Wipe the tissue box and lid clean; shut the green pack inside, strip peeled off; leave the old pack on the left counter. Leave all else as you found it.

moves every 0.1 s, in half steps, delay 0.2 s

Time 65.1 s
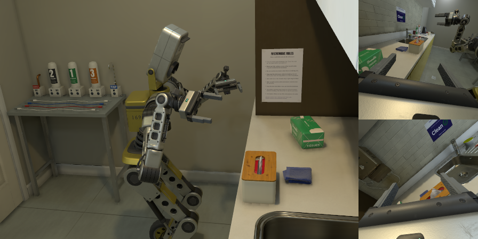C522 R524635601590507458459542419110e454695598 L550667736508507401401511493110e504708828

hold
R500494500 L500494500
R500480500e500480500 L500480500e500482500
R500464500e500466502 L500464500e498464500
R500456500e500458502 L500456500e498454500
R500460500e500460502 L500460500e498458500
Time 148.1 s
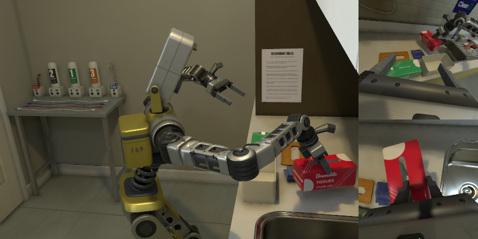C522 R616690565550587506511500401043e536649513 L550646655573542447441500419110e477643745

R500526500
hold
hold
hold
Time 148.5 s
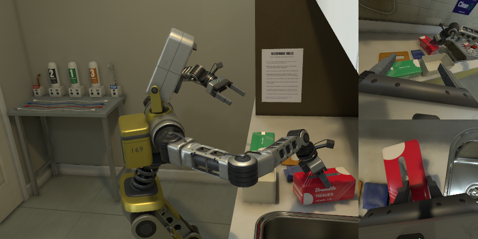C522 R617699565550586506511500401043e535651513 L550646655573542447441500419110e477643745

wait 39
R498504500500500502509
hold
hold
hold
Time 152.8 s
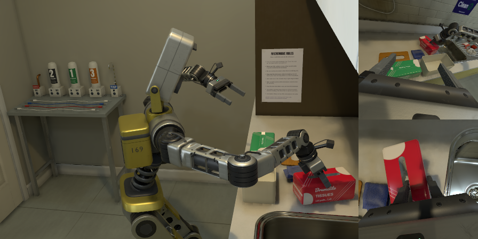C522 R616699565550587506511500401052e535651513 L550646655573542447441500419110e477643745

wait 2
R496492501
R477462505
R458436514500494500500e485472487
R456440539500482498500
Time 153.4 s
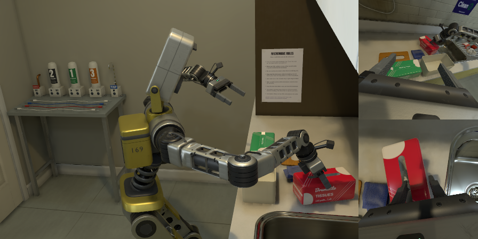C522 R615698565549587506511500401052e535650512 L550646655573542447441500419110e477643745

R462460564500470500500
R465476580500464502500
R467478586500464500500
R465478586500464500500
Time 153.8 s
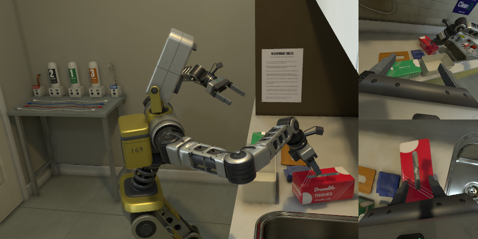C522 R607687575548587514527500404052e535646513 L550646655573542447441500419110e477643745

R465478586500464500500
R465480586500464500500
R465480586500464500500e525484535
R465478586500464500500
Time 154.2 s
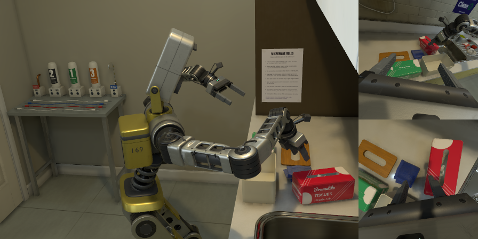C522 R599683593543587525551500414052e540645519 L550646655573542447441500419110e477643745

R464478584500464500500
R464478584502464500500
R464480584502464501500
R464478584500464502500
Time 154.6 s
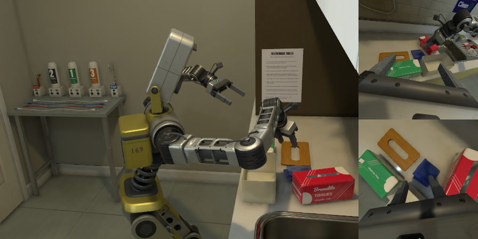C522 R591678612535587536572499431052e545642527 L550646655573542447441500419110e477643745

R462478585500464500500
R462478585500464500500
R462480585500464500500e518484559
R464478582502464500500
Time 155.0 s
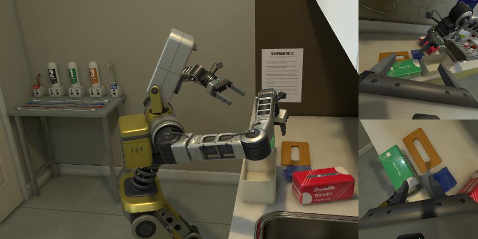C522 R583673630524587544588500453052e551640540 L550646655573542447441500419110e477643745

R466480576502466500500
R479490544500480500500
R493498514
hold
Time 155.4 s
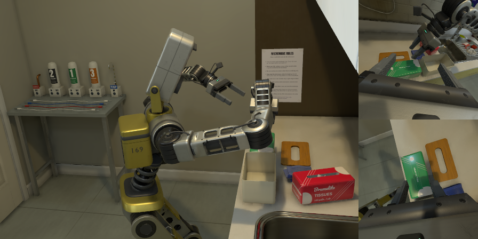C522 R576669646512587549597500476052e553638552 L550646655573542447441500419110e477643745

hold
hold
hold
hold
R500500500500500500540 L518532516504494509460
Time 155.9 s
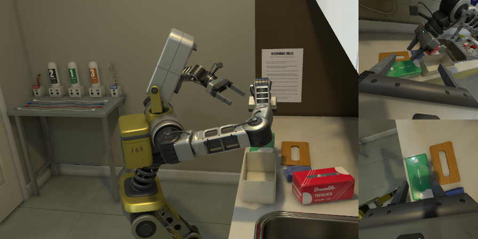C522 R576669647512587549597500477052e553638552 L550646655573542447441500419110e477643745

R500506500500500500540 L538564532510488516460
R500542502500500500540 L546578541511484520460
R499580504500500500518 L546576541511484520464
R497598505 L544576539511484522500
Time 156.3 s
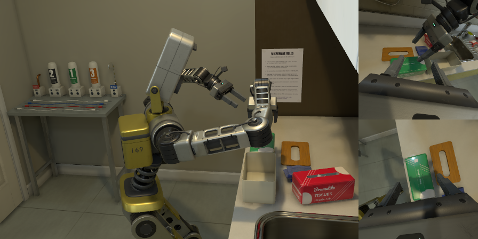C522 R576672647512587549597500477106e554639551 L557657661572552455447499415061e480645745

R497594507 L544576539513484522500e529502491
R498574511 L544574539513484520500
R502550516 L540568538510484518500
R504538518 L524544525507490513500
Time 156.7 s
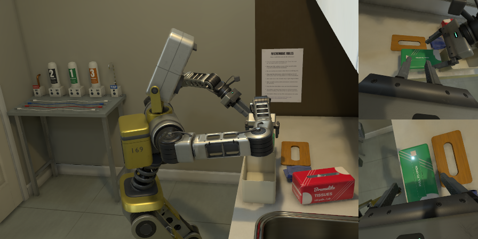C522 R575691648512587549597500477110e555648551 L566673669568566468458499409035e486646743

R504534518
R503520512 L500500502
hold
hold
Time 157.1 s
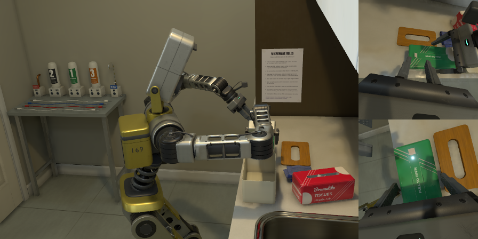C522 R576698652512587549597500477110e555652554 L570678672565571473462500408035e488647742

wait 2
R500498500500500500495 L521532491
L541562482
R502500500500500500495 L544570479
L537554483
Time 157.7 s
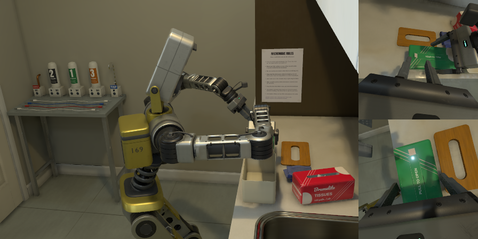C522 R576698652512587549597500477105e555652555 L571680672565571473462500408035e489648742

R500500500500500500495 L528538487
L522526491
L513514495
hold
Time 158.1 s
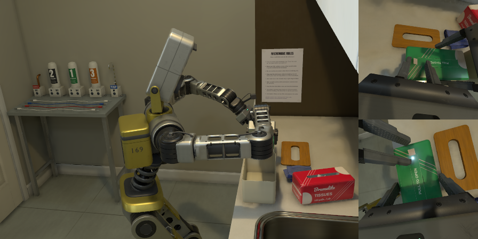C522 R576698652512587549597500477102e555652554 L580693668565571473462500408035e498654738

hold
hold
R500500500500500500505 L500500502500500500464
R500500498500500500505
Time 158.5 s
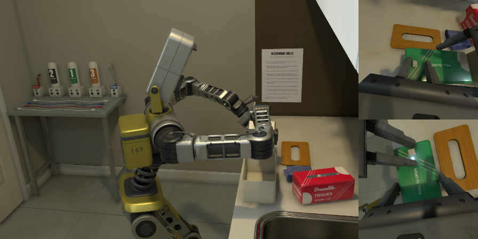C522 R576698652512587549597500476100e555652555 L581694667565571473462500408035e499654737

hold
hold
R500500502500498500505
hold
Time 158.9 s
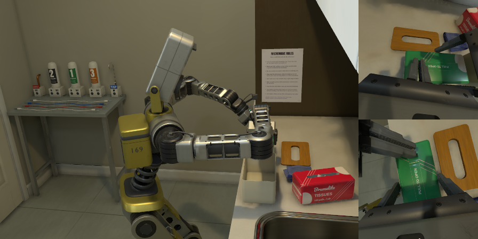C522 R576698652512587548597500476097e555652555 L581692667566569472461499408003e498654737

R502500501500498500505
hold
R502500500500498500505
hold
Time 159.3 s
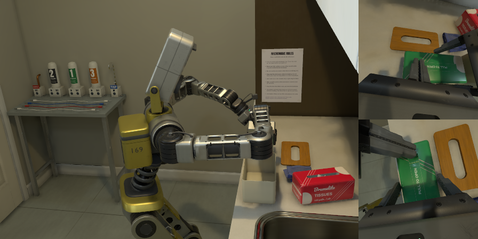C522 R576698652512587549597500476092e555652555 L581692667566569472462498408002e498654737

R502500500500498500505 L496516501e504496499
L492500492e509488494
R502500500500498500505 L488484482e511484493
R502500500 L485470479e509478494
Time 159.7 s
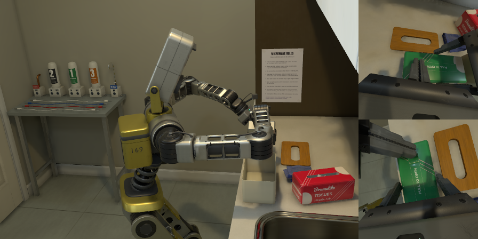C522 R576698652512586549597500476090e555652554 L581691666567569472463499407002e499653737

L480458474
L478460476
L481456488
L480456494
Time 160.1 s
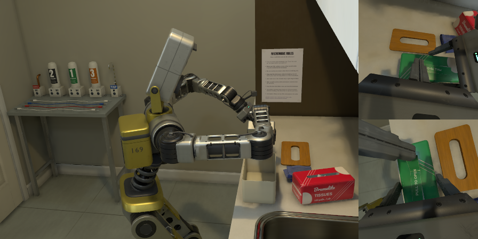C522 R576698652512587549597500477089e555652554 L578685662566571474463500407000e500648736

L480458501
L476460504
L475460506
L476462510
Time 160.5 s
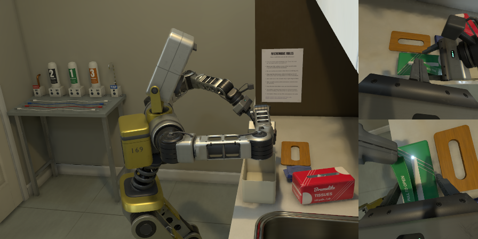C522 R576698652512586549597500477088e555652554 L574676662565571473462500408000e498645737

L475462516
L479462523
L481464525
L482464527
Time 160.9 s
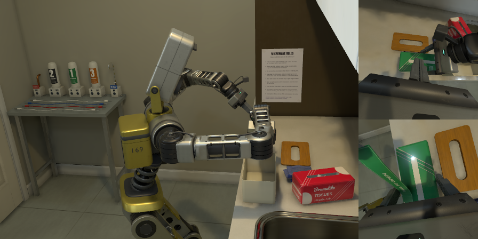C522 R576698652511586549597500477088e555652554 L569667664566570473462500408000e494642739

L484464526
L486464526
L488472519
L494488510
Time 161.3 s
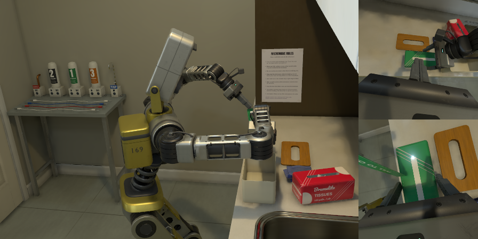C522 R576698652512586549597500477088e555652554 L565660670565571473462500408000e488641741

hold
hold
hold
hold
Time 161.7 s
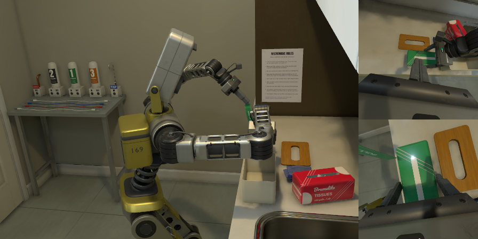C522 R576698652512586549597500477088e555652554 L564657672565571473462500408000e487640742

hold
hold
L534502531500502502500e498500500
L570502564501504504500
